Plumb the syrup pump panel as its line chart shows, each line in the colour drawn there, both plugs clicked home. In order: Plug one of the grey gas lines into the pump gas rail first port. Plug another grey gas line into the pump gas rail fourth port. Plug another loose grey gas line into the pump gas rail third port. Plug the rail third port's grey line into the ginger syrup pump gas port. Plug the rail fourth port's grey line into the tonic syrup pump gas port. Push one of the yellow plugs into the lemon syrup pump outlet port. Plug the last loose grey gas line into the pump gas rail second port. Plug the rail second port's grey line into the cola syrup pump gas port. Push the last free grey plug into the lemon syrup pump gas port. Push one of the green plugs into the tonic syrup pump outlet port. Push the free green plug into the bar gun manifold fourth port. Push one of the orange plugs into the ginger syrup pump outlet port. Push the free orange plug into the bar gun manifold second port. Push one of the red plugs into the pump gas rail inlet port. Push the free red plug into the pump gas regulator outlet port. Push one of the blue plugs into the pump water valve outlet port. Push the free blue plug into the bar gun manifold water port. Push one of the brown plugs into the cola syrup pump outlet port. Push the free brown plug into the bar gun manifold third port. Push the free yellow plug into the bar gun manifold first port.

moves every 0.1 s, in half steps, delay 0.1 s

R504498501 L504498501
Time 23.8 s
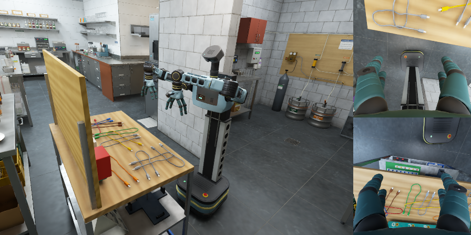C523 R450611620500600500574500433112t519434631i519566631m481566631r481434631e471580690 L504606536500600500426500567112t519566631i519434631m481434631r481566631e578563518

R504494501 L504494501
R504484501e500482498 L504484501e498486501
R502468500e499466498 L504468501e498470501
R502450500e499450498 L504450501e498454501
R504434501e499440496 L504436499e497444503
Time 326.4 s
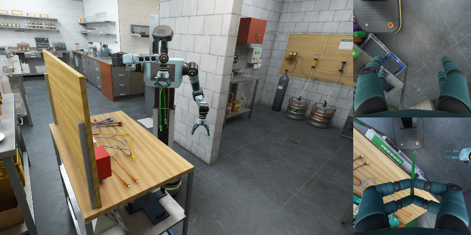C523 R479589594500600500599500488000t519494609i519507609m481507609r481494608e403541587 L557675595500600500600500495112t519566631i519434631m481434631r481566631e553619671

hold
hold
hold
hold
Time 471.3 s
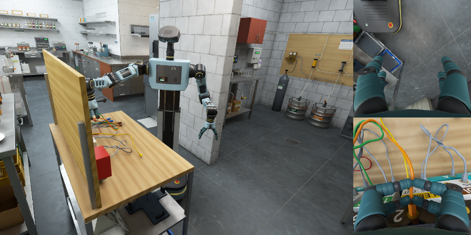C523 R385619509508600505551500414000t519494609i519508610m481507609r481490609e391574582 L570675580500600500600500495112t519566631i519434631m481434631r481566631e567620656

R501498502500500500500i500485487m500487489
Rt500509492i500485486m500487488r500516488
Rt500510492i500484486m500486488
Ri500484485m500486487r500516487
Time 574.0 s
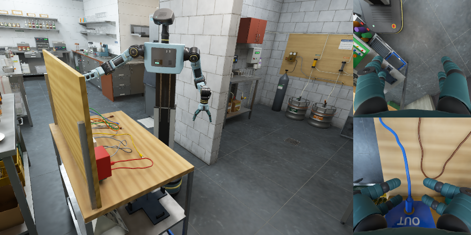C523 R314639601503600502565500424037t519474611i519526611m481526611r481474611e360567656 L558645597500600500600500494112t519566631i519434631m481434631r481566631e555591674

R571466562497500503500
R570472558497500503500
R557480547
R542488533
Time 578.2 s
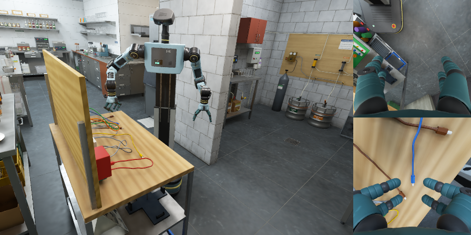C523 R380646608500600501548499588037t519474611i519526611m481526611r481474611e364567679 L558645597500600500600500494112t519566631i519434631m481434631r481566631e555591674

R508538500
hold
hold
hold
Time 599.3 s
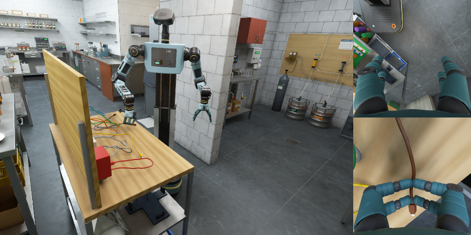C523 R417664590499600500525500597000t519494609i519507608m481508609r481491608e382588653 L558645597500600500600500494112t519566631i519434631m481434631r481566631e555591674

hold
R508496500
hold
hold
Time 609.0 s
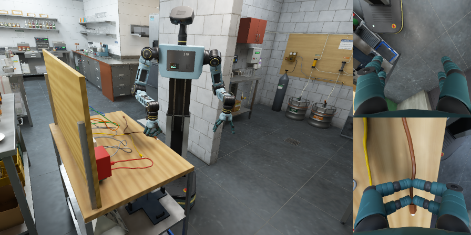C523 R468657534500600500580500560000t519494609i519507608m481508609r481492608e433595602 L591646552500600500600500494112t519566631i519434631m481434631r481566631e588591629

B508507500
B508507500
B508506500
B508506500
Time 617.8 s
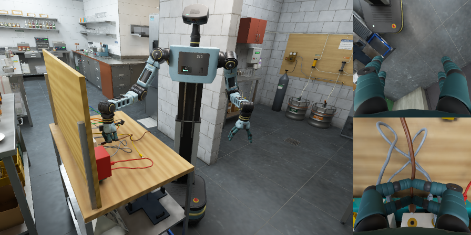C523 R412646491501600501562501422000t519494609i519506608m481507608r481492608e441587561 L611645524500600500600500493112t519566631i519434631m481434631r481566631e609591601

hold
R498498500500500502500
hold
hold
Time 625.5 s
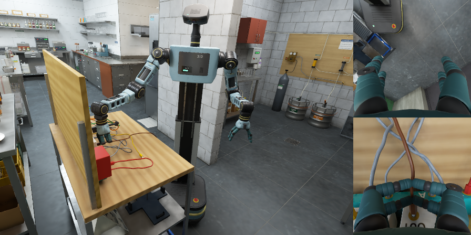C523 R406645486503600503558500419000t519494608i519507609m481507609r481493608e438582553 L611646525500600500600500493112t519566631i519434631m481434631r481566631e609591601

hold
hold
hold
hold
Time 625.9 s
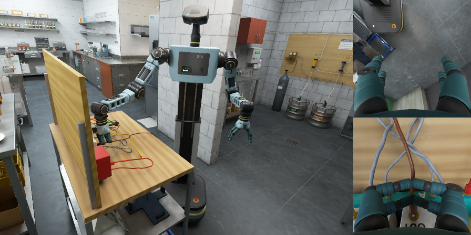C523 R406646486503600502558500419000t519494608i519507609m481507609r481493608e438582553 L611646524500600500600500493112t519566631i519434631m481434631r481566631e609591601

hold
hold
hold
R498498500
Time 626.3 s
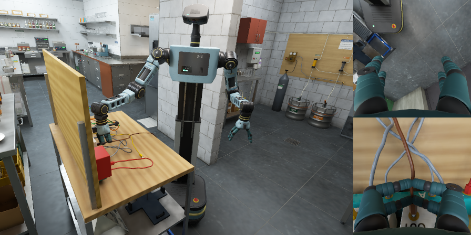C523 R406646486503600502558500419000t519494608i519507609m481507609r481493608e438582553 L611646525500600500600500493112t519566631i519434631m481434631r481566631e609591601

R495496497
R491494494
R488496491
R484496488
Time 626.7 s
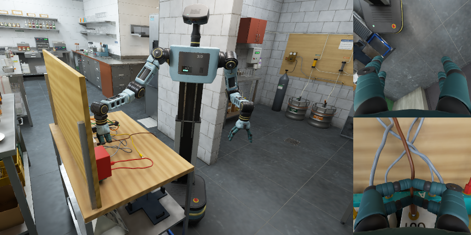C523 R405645486503600502558500419000t519494608i519507609m481507609r481493608e438581553 L611646525500600500600500493112t519566631i519434631m481434631r481566631e609591601

R486498490
R482496488498500500500
R480498487
R477498484
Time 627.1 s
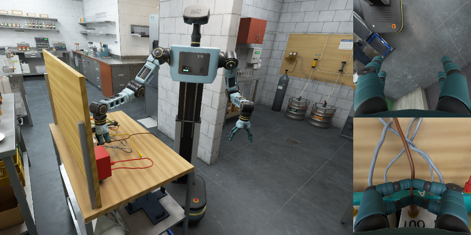C523 R405645485503600502559500419000t519494608i519507609m481507609r481493608e438580550 L612646525500600500600500493112t519566631i519434631m481434631r481566631e609591601

R475498484
R477500484
R473500483
R470500478
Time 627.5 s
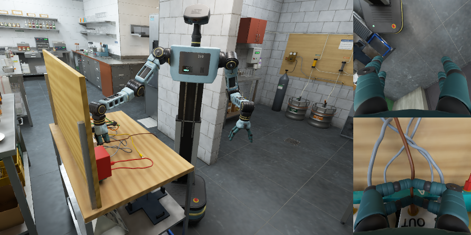C523 R404645484503600502559500419000t519494608i519507609m481507609r481493608e437578548 L612646525500600500600500494112t519566631i519434631m481434631r481566631e609591601

R467500476
R491508494500500498500
hold
hold
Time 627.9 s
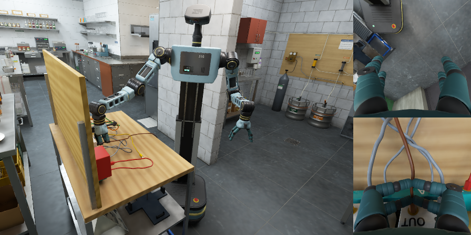C523 R404645484503600502559500419000t519494608i519507609m481507609r481493608e437576547 L612646526500600500600500494112t519566631i519434631m481434631r481566631e609591601

hold
hold
R496504499
R501504502
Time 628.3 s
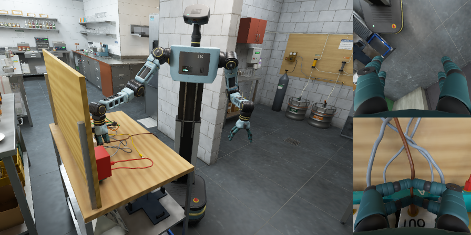C523 R404645484503600502559500419000t519494608i519507609m481507609r481493608e437578549 L611646525500600500600500493112t519566631i519434631m481434631r481566631e608591601

R503504503
hold
R501504502
hold
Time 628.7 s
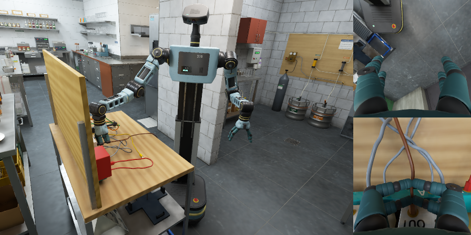C523 R404646485503600502559500419000t519494608i519507609m481507608r481493608e437580550 L611645525500600500600500493112t519566631i519434631m481434631r481566631e609591601

hold
hold
R498502501t500512489i500483482m500483482r500517484
R496502501t500500496i500495493m500495493r500504494
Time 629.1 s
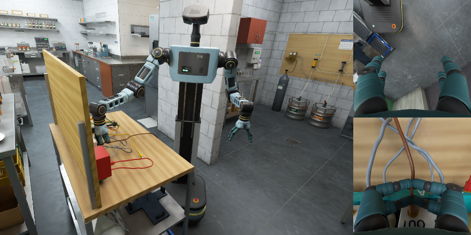C523 R404646485504600502559500419000t519494608i519507609m481507608r481493607e437579550 L611646525500600500600500493112t519566631i519434631m481434631r481566631e609591601

Rt500486501i500513501m500513501r500487502
Rt500484502i500519502m500519502r500481503
R498498501t500482504i500520504m500521504r500479505
Rt500490502i500512502m500513502r500488503
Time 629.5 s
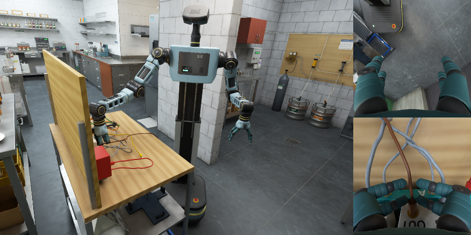C523 R404646484504600502559500419022t519481610i519518609m481519609r481481609e437579550 L611646524500600500600500494112t519566631i519434631m481434631r481566631e609591601

R501494504m500505501r500496501
R505490505
R512476509500500502500m500501500
R524462518m500500501
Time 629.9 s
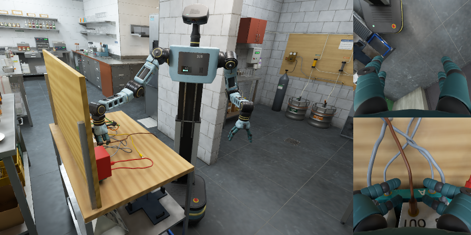C523 R404645485504600502559500419037t519474611i519526610m481526611r481473611e437579550 L611645525500600500600500493112t519566631i519434631m481434631r481566631e609591601

R554456540499500504500m500499500
R583454563499500504500m500499500
R609452578497498503500m500500499
R623448579499496504500
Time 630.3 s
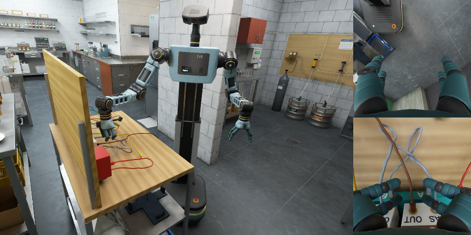C523 R412638491501600501559500419037t519473611i519526611m481526611r481473611e439586559 L611645524500600500600500493112t519566631i519434631m481434631r481566631e609591601

R629446570500494502500
R633446561502494500500
R638458552e558526543
R643472545503496497500
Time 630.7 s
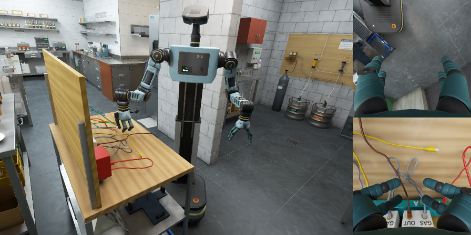C523 R433629502498600499561501421037t519473611i519526611m481526610r481473611e446593574 L611645525500600500600500493112t519566631i519434631m481434631r481566631e609591601

R647490540
R646502533m500501501
R633508528
R612510523
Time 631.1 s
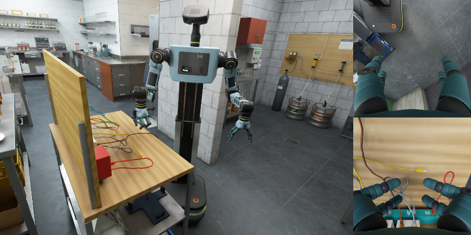C523 R457628508499600500562501422037t519473611i519526611m481526611r481473611e456597580 L611646525500600500600500493112t519566631i519434631m481434631r481566631e609591601

R584508518
R562506515
R537504509
hold
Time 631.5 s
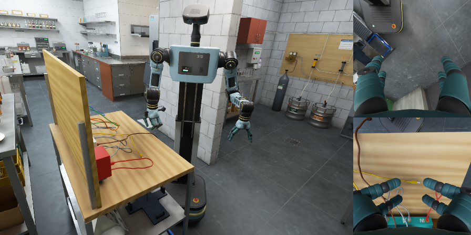C523 R471629511499600501562501422037t519473611i519526611m481527611r481473611e463598583 L611646525500600500600500493112t519566631i519434631m481434631r481566631e609591601

hold
hold
hold
B497498500
B490491500
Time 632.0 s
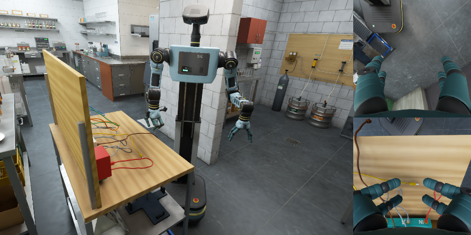C523 R472629511500600501562501422037t519473611i519526611m481527611r481473611e464598583 L611646525500600500600500493112t519566631i519434631m481434631r481566631e609591601

B479482500
B469473500
B460465500
B455460500
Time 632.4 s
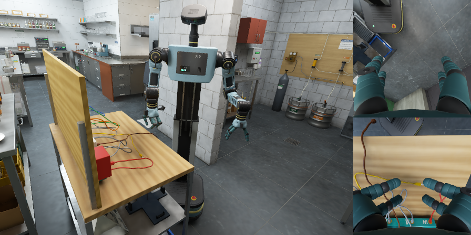C523 R467629518500600501562501422037t519473611i519526611m481527611r481473611e458598592 L606646532500600501600500494112t519566631i519434631m481434631r481566631e602590610

B454459500
B456461500
R503500495 B460465500
B467471500
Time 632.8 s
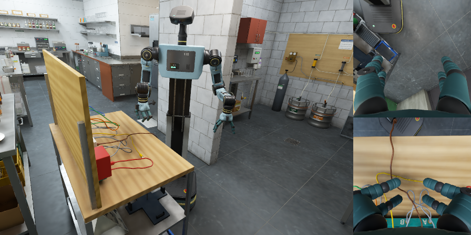C523 R450629540500600501562500422037t519473611i519526611m481527611r481473611e442598611 L589645553500600500600500493112t519566631i519434631m481434631r481566631e587591629

B476479500
B487489500
hold
hold
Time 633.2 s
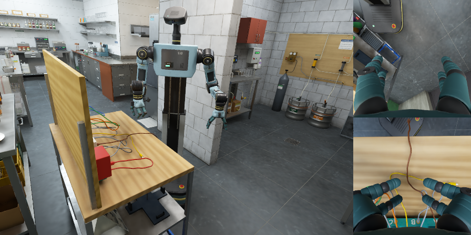C523 R441629552500600500562500422037t519473611i519526611m481527611r481473611e434598622 L580645565501600500600499493112t519566631i519434631m481434631r481566631e578591640

hold
hold
hold
hold
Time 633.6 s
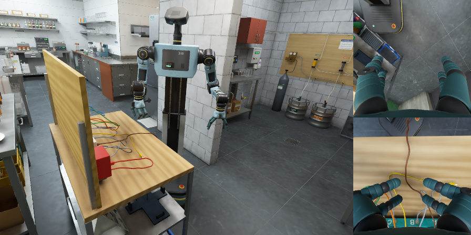C523 R443629550500600501562501422037t519473611i519526611m481527611r481473611e434598622 L581646563500600500600500493112t519566631i519434631m481434631r481566631e578591640

Re474496498
Re436490491
Re401480484
R500500500e384468478
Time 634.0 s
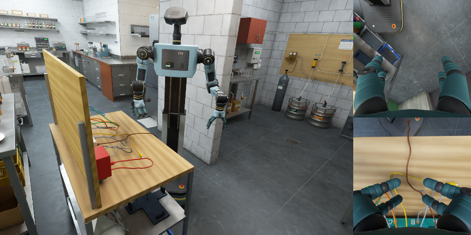C523 R442629551500600501562501422037t519473611i519526611m481527611r481473611e430598622 L581645564500600500600500493112t519566631i519434631m481434631r481566631e578591640

Re381458473
Re384446468
Re390438463
Re399432459
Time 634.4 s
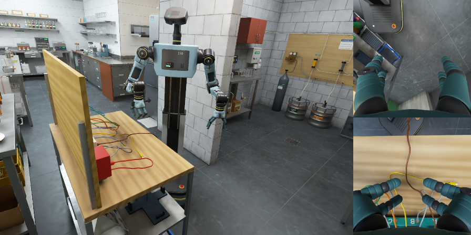C523 R442629550499600500562501422037t519473611i519526611m481527611r481473611e411592617 L581646564500600500600500493112t519566631i519434631m481434631r481566631e578591640

Re426446468
hold
hold
hold
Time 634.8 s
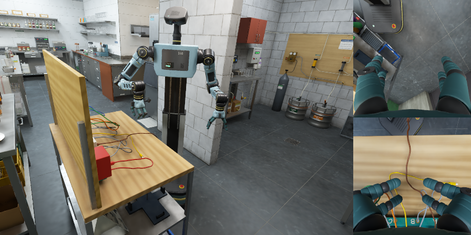C523 R442629550499600501562501422037t519473611i519526611m481527611r481473611e398583612 L581646564500600500600500493112t519566631i519434631m481434631r481566631e578591640

hold
R506520510
R512542519500498500500
R523576532500496500500
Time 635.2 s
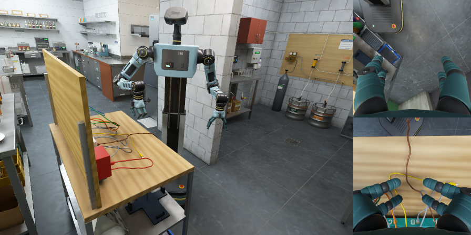C523 R442630551500600501562501422037t519473611i519526611m481527611r481473611e398582612 L581646564500600500600500493112t519566631i519434631m481434631r481566631e578591640

R529596540498496500500
R531600542498496500500
R526588537498496500500
R522568530
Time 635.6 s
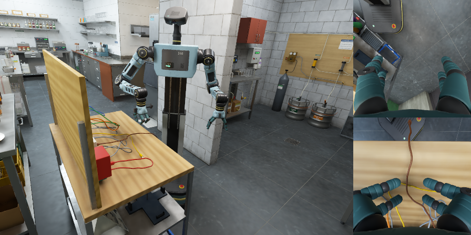C523 R446642555500600501563501423037t519473611i519526611m481527611r481474611e400585616 L581646564500600500600500493112t519566631i519434631m481434631r481566631e578591640

R515550522
R509528514499498498500
hold
R501504504
